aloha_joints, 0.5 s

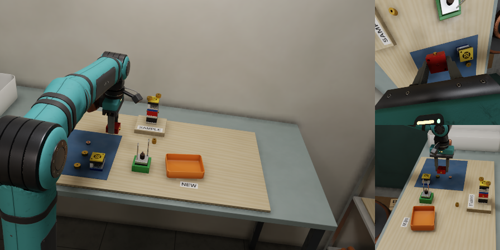R joints -9 0 101 0 79 -92, 652 88 947, 0 -1 -100, -98 -19 0, 42. Camera -322 -348 1652, 83 15 -53, 26 -96 13
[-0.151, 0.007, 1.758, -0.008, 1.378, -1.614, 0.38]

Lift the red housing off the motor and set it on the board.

[-0.200, 0.058, 1.867, -0.002, 1.215, -1.566, 0.29]
